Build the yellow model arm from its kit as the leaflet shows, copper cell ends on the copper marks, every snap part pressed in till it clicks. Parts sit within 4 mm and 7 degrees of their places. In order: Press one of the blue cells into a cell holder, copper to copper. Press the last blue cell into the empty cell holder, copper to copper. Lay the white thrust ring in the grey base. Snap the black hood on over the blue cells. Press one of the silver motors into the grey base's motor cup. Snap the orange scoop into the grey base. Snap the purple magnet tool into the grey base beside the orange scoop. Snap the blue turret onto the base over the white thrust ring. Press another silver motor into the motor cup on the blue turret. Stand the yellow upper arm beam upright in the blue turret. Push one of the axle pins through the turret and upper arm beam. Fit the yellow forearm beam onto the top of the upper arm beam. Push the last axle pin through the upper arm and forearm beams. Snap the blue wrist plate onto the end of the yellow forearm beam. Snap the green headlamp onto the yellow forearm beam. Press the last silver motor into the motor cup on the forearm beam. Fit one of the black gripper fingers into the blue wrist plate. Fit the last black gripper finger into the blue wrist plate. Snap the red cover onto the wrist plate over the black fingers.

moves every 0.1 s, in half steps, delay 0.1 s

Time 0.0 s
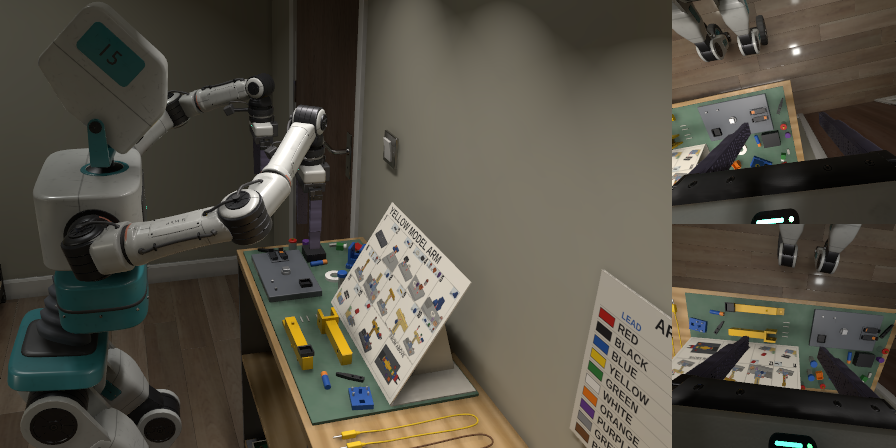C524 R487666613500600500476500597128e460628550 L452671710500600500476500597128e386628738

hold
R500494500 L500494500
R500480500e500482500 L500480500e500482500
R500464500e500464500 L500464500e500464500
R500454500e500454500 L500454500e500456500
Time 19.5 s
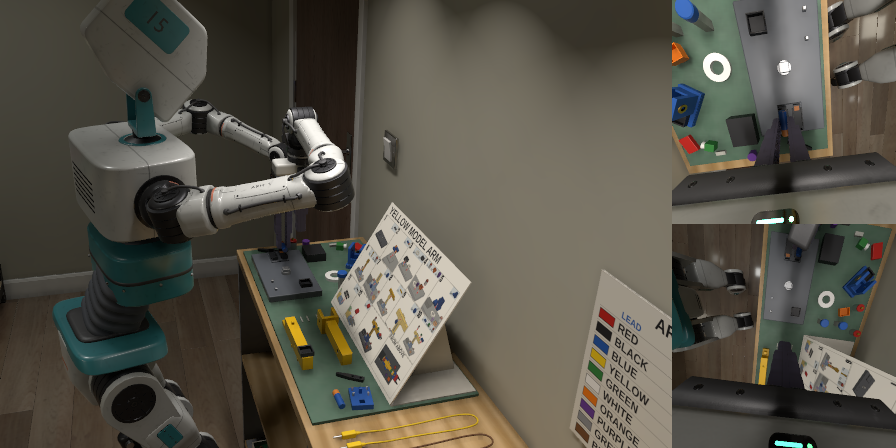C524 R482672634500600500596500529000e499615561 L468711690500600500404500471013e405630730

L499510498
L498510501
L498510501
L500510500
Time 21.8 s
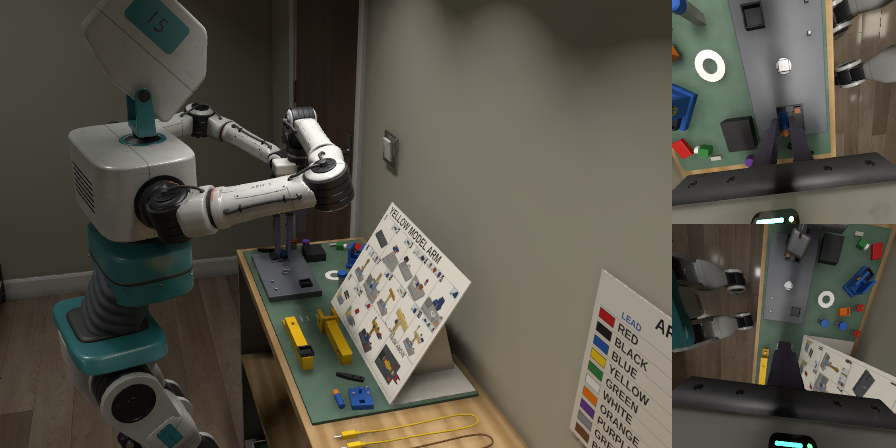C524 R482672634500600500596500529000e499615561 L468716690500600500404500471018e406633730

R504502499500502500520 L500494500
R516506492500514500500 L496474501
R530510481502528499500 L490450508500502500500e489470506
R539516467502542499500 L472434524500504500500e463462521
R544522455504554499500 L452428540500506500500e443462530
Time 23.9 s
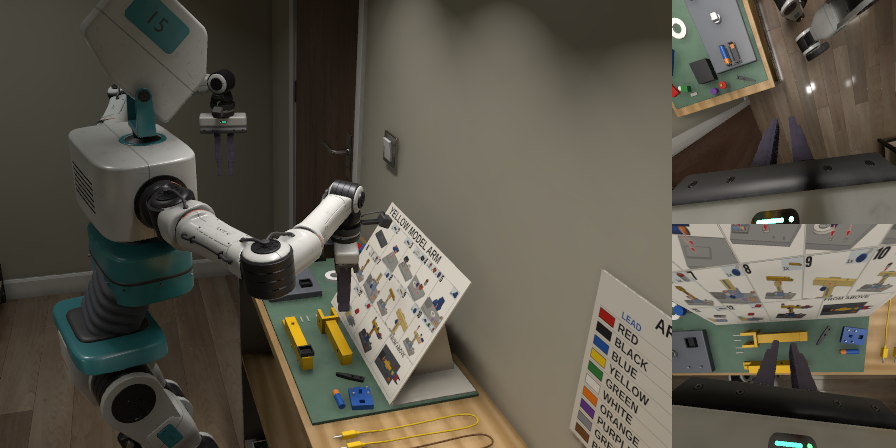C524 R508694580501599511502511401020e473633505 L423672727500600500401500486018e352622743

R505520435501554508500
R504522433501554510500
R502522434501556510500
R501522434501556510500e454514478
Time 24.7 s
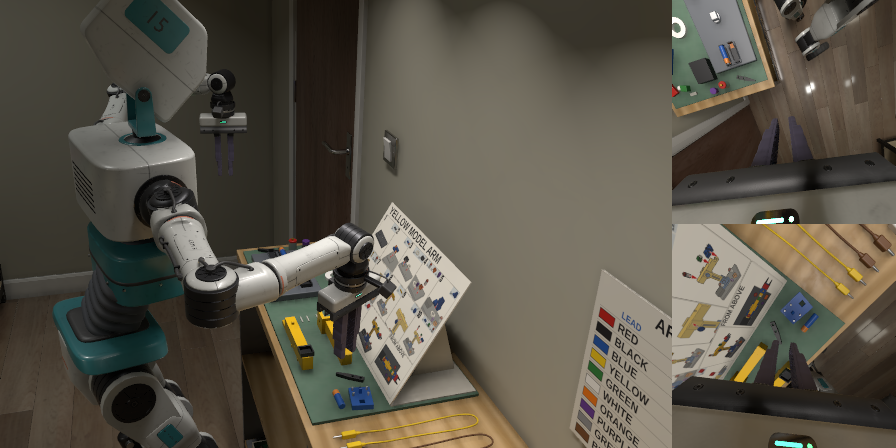C524 R509705548497599515421507439020e450639492 L423672727500600500401500486018e352620743

R487526450499546511500
R488526464498536507500
R493526481499520504500
R498524494499508503500
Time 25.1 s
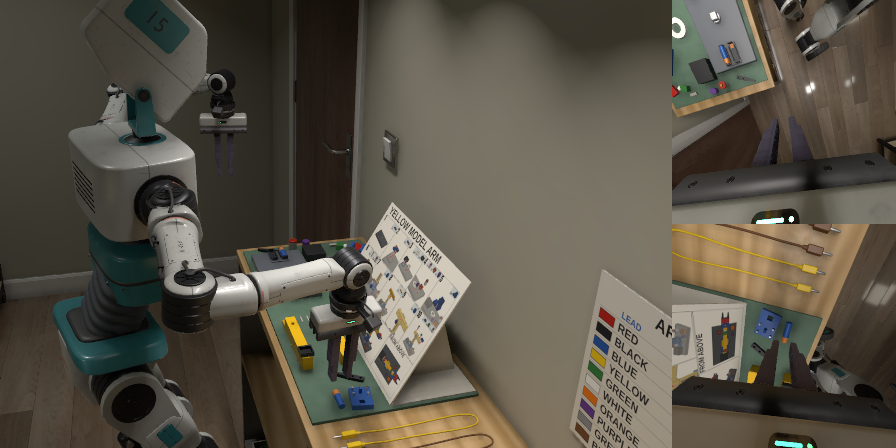C524 R506711538495599516406501466020e444639490 L423672727500600500401500486018e352620743

R500514500
hold
hold
R500500500
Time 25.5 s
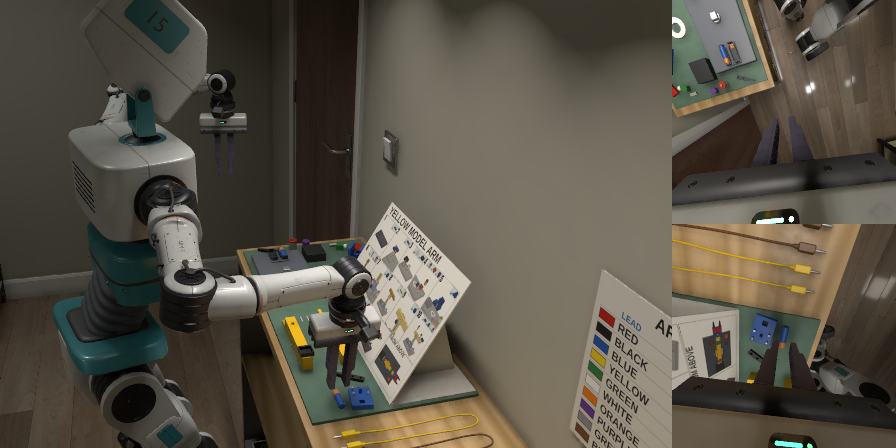C524 R506713538495599516405500468020e444639490 L423672727500600500401500486018e352620743

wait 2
R499508504500504500500e500506500
R499518511500506500500e503508501
R499530511500506500500
R501536508
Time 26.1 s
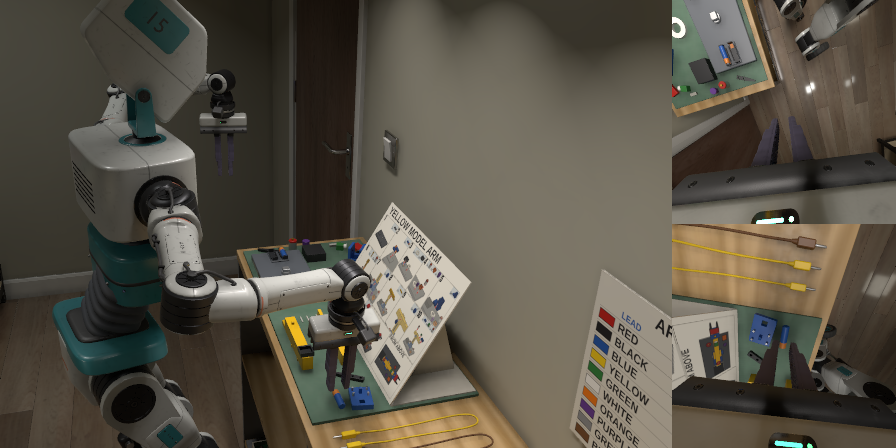C524 R506717540495599516404500471020e445640491 L423672727500600500401500486018e352620743

R499530503500502500500
R501518502
R500510500
hold
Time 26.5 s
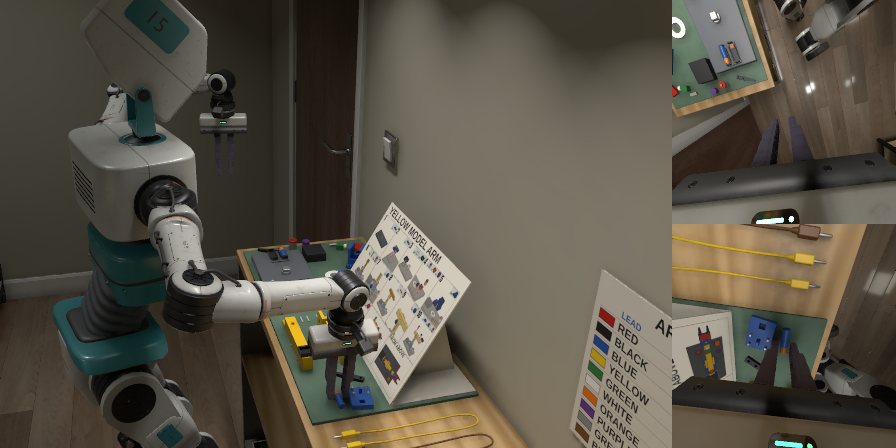C524 R506722540495599516404500472020e446639491 L423672727500600500401500486018e352620743

hold
R500500500500500500480
hold
hold
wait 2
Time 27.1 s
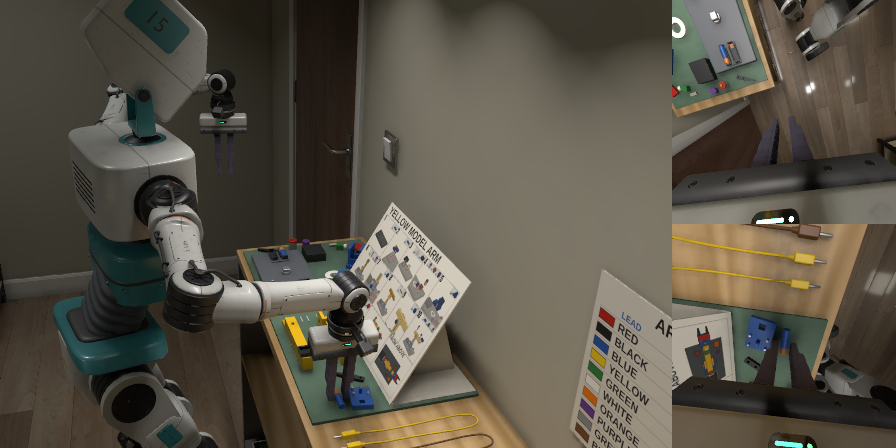C524 R506722540495599516404500472014e446639491 L423672727500600500401500486018e352620743

hold
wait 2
R502476506501494497500
R502452518501484496500
R500448549498466494500
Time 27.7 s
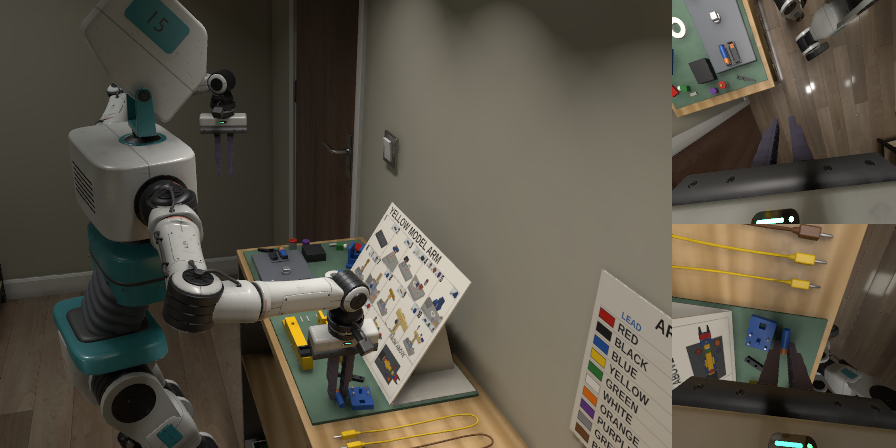C524 R506718541496599517405501469013e446639491 L423672727500600500401500486018e352620743

R500456580495450493500
R497464594495444491500
R492470598497442491500
R487476598497442492500
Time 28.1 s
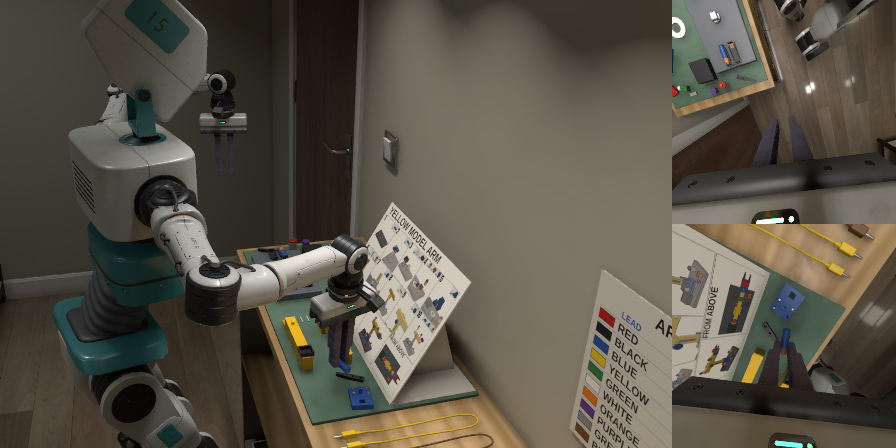C524 R506709559497599512423505436013e459637496 L423672727500600500401500486018e352620743

R485480598497442492500
R481482600497442492500
R480484600496442495500
R480486600496444495500e577476577 Le500500500
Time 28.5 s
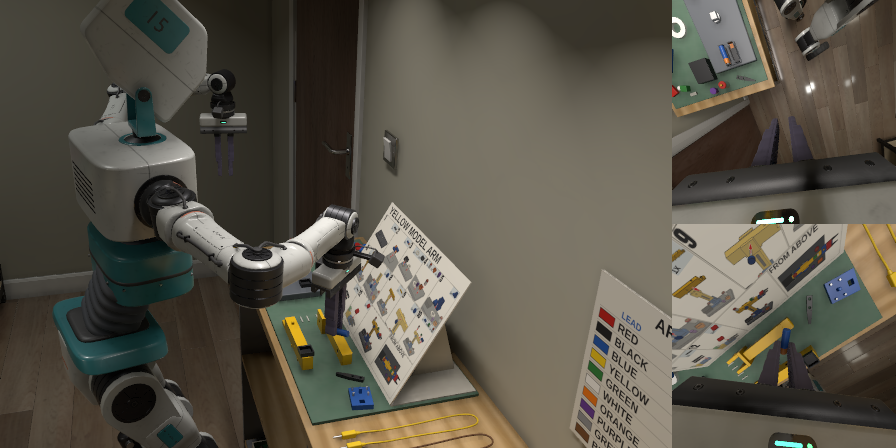C524 R502705581498600507459506409013e477634509 L423672727500600500401500486018e352620743

R479486598496444495500e572472585
R476486597496442495500e565478590
R475490598497442497500e558478601
R473494598495442498500 L500500500
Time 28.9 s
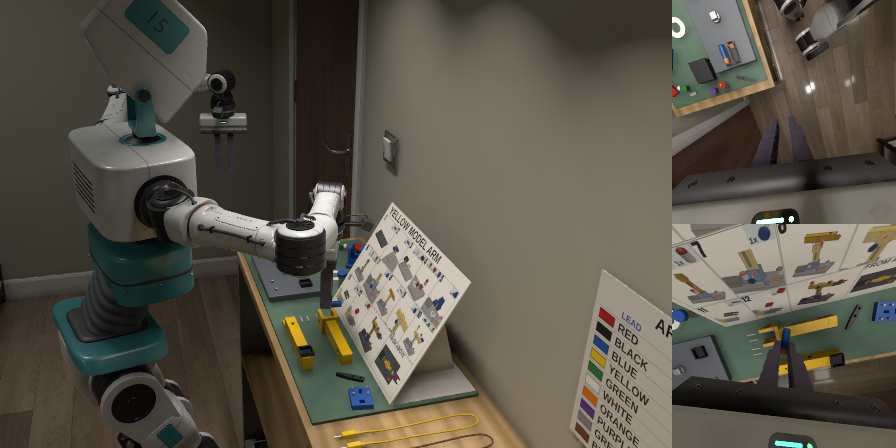C524 R497702603500600502503502400013e492628529 L423672727500600500401500486018e352620743

R473494598495442498500
R470494597496442499500
R468494598496444499500
R466496597496444499500
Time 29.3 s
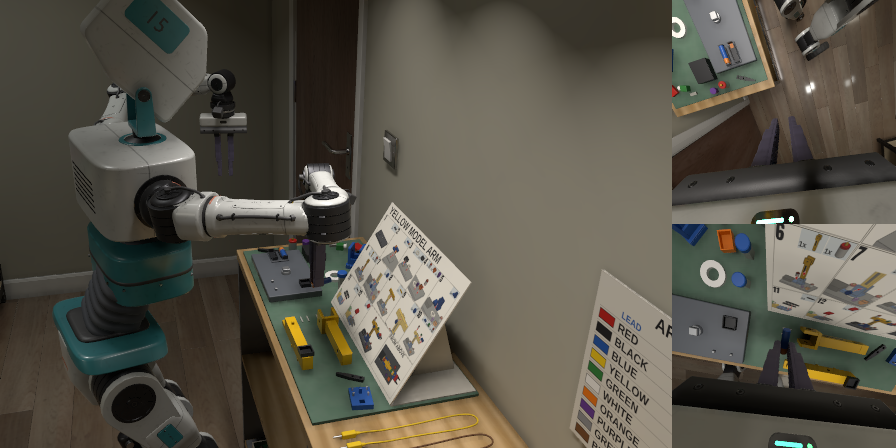C524 R491701624501600497546497411013e500625556 L423672727500600500401500486018e352620743

R466498597496442499500
R463500595494442502500e492494613
R463502595494442502500
R462502593494442502500
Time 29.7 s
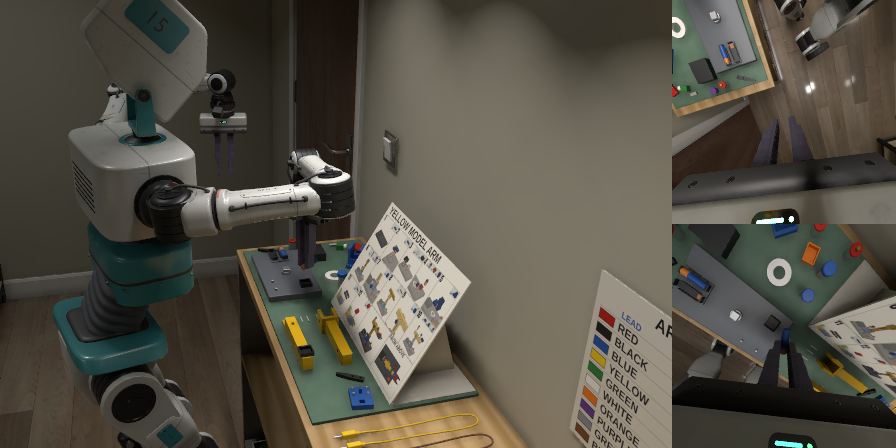C524 R484700646502600492580494440013e499624582 L423672727500600500401500486018e352620743

R458504593495442504500
R456506593495442504500
R455508590495444504500
R452512588495444504500
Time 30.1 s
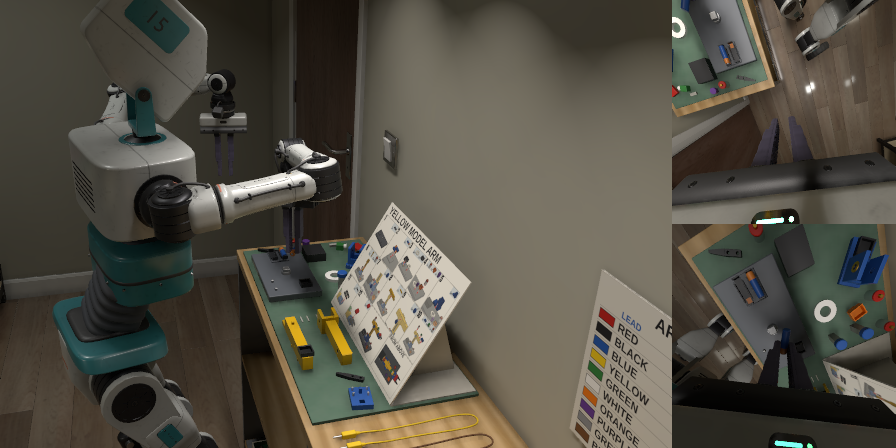C524 R474701667503599488598495481013e490627605 L423672727500600500401500486018e352620743

R450518583493444505500
R454524569493450505500
R463530551497458503500
R478532527499474503500
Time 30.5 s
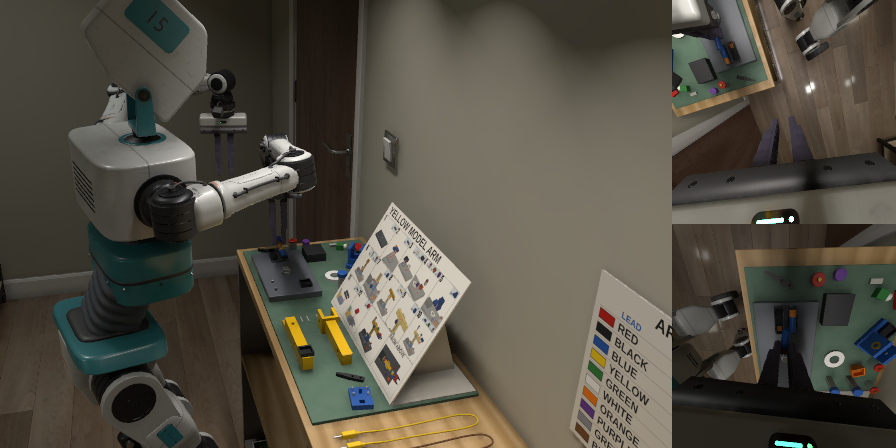C524 R465705682504599483598499517013e478631620 L423672727500600500401500486018e352620743

R494528508
R503516501
hold
R500500500500500500500
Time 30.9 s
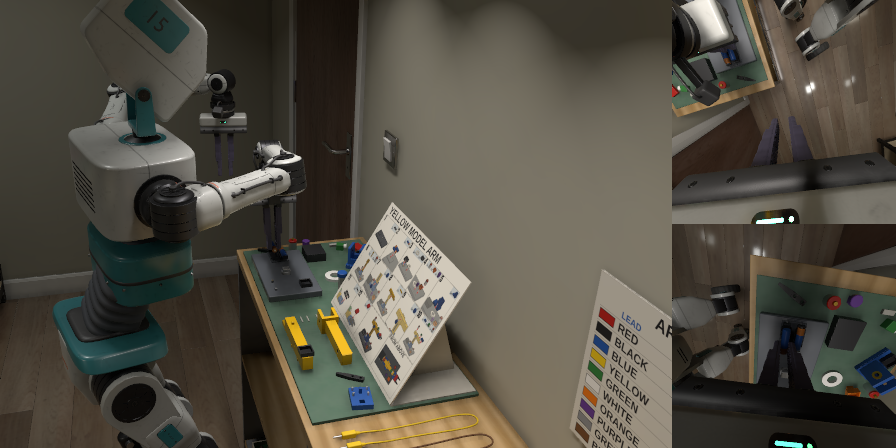C524 R462710686505598483596500529013e474634624 L423672727500600500401500486018e352620743

hold
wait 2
R502502499
R502506499
R500510500
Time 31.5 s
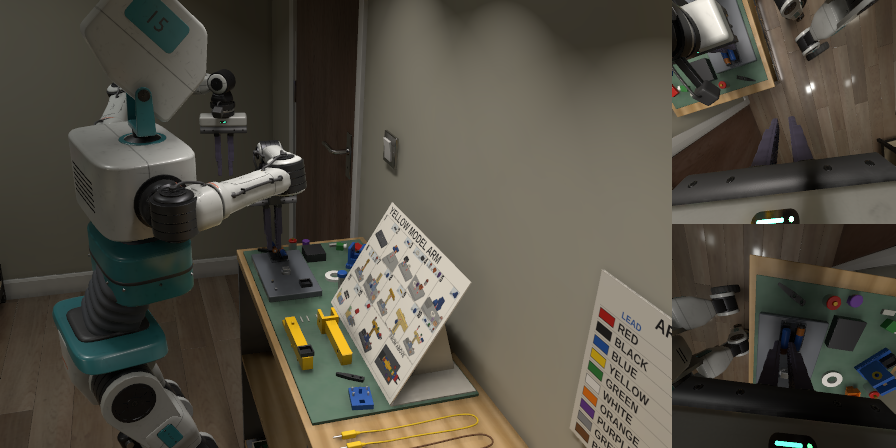C524 R462711686505598483596500529013e474634624 L423672727500600500401500486018e352620743

R500510500
R500510500
R500510500
R500510500
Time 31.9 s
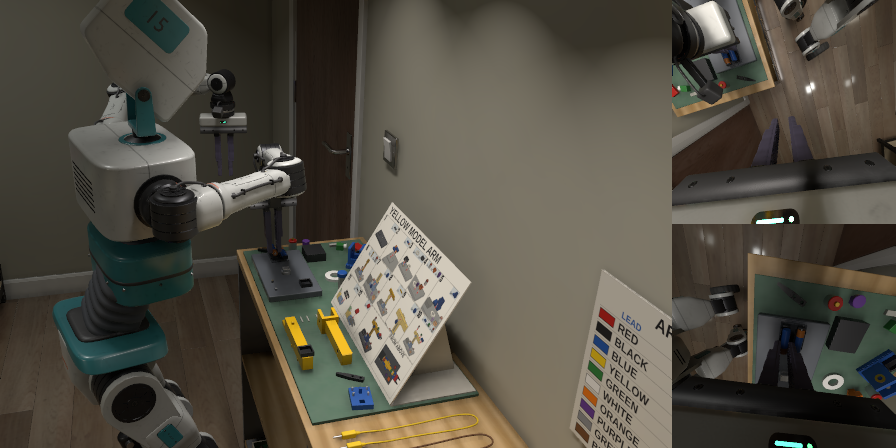C524 R462713685505598483596500529013e474636624 L423672727500600500401500486018e352620743

R500510500
R500510500
R500510500
R500512500
